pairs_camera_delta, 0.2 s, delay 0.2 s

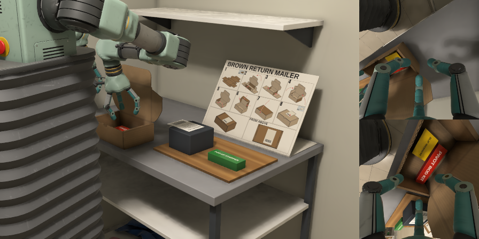R -205 -30 1583, 15 88 45, 70 -42 57, 75, tips 0 -45 147, 40 23 147, -40 23 147. L -359 -112 1722, 14 94 31, -69 -13 71, 42, tips 0 29 147, 25 -15 147, -25 -14 147. Base. Camera 592, 1 -95 -31

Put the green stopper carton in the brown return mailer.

R: position x=+28 y=+6 z=-42 grip=+23 thumb thumb_x=+0 thumb_y=-12 thumb_z=+0 index index_x=+10 index_y=+6 index_z=+0 middle middle_x=-10 middle_y=+6 middle_z=+0 | L: position x=+0 y=+0 z=+0 rotation rx=+0.1 ry=+0.0 rz=+0.0 index index_x=+1 index_y=-1 index_z=+0 middle middle_x=+0 middle_y=+0 middle_z=+0 | base forward=+0 left=+0 turn_left=+0.0
